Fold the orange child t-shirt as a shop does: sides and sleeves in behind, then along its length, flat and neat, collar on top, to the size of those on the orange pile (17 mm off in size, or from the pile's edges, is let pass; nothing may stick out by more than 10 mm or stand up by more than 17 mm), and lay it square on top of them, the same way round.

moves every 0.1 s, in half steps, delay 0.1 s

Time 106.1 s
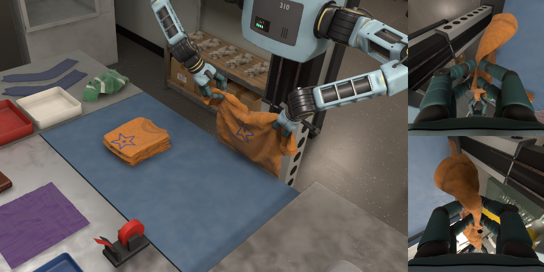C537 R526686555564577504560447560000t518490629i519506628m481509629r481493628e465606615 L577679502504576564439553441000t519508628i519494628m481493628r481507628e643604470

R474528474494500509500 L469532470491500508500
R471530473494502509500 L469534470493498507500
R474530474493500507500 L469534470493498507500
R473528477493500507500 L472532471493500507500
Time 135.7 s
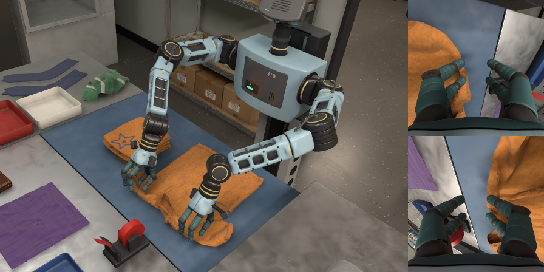C537 R457734482472588461573546550037t518473631i519526631m481526631r481474631e478660576 L506733435471592472441460430037t519527631i519473631m481474631r481527631e593659469

hold
hold
hold
R508494505501496502500t500501500i500499500m500499500r500501500 L501496509498502501500t500499500i500501500m500502500r500498500
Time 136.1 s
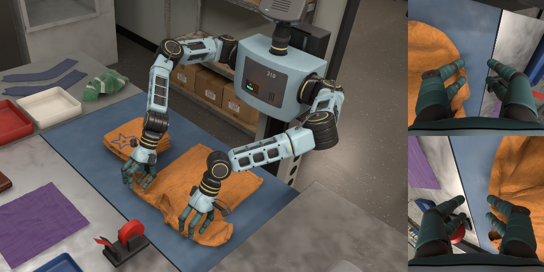C537 R457732482472587460573546550037t518473631i519526631m481526631r481474631e478659576 L506731435471591472441460430037t519527631i519473631m481474631r481527631e593658469

R514490508499492503500t500505499i500492498m500492498r500508498 L500492519497506502500m500501500r500499500
R525486510500486504500t500503500i500497500m500497500r500503500 L501490532495512503500t500493499i500510498m500510498r500490498
R535484514500480507500t500508498i500488497m500487497r500513497 L501488542495516503500t500495500i500504500m500505500r500495500
R543484515502474511500t500503501i500499501m500498501r500502501 L502490551494520506500t500498500i500502500m500501500r500498500
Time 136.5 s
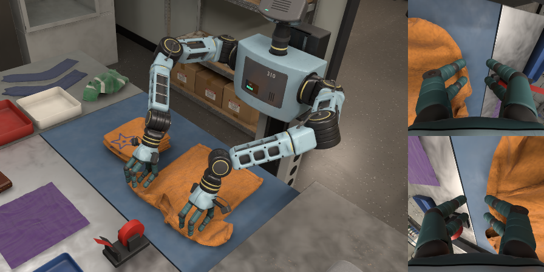C537 R460730482473587459570547554029t518477630i519522630m481522630r481478630e478657578 L506730438469591471439458433029t519523631i519477630m481478631r481522631e594657469

R548486517502470511500t500507498i500489497m500489497r500510497 L500490557493522507500t500492498i500511497m500512497r500488497
R552488514500468512500t500502501i500500501m500500501r500500501 L501494558493524507500t500496500i500503500m500503500r500497500
R555492515500468512500t500505499i500492498m500492498r500508498 L501496558492524505500t500492498i500511497m500511497r500489497
R554498513501474509500t500512495i500482492m500481492r500519492 L500498557493520504500t500499501i500500502m500499502r500501502
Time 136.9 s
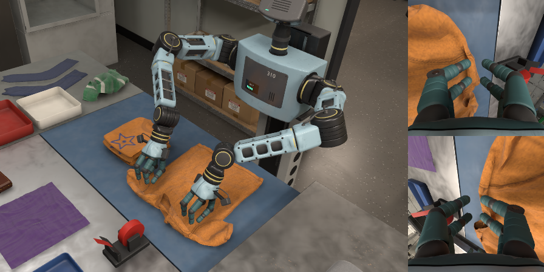C537 R467728485474585455556551565017t518483630i519515629m481515629r481485629e476653581 L505729447462588472433453443017t519517630i519484629m481485630r481516630e598655468

R555504515502480506500t500501500i500499500m500499500r500501500e504484500 L502502556495516503500t500495499i500508498m500509498r500491498
R556512514502488503500t500506499i500492498m500492498r500508498 L502508556t500501501i500498502m500497502r500502502
R559520515t500495504i500509506m500509505r500492505 L502516556t500496499i500506498m500506498r500494498
R558530513t500500501i500500502m500499501r500501501 L503524553t500501501i500497502m500496502r500504502
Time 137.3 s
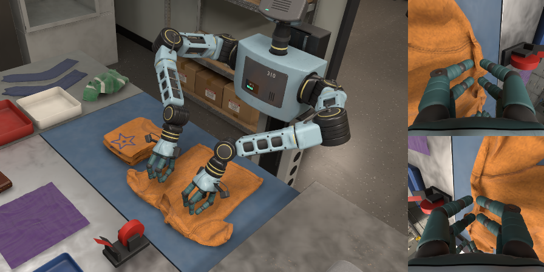C537 R477729487476585453547553571002t518489629i519507627m481507628r481492627e477650581 L505730456458586473429450451010t519514630i519488630m481488630r481512630e600654468

R552536512t500496502i500507503m500507503r500493503 L501532547t500502501m500498501r500502501
R539542506t500498501 L500536533t500502501i500497502r500504502e479512504
R525544498 L498540520m500498501e479514504
R504546488 L491544501r500501500e474522504
